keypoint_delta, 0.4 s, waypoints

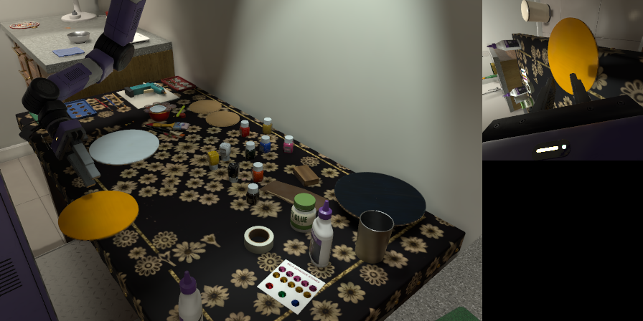R -376 554 812, 56 61 -56, -54 78 30, 31. Camera 618, 0 53 85, 100 0 0

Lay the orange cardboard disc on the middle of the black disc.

R423531495509430475509463459
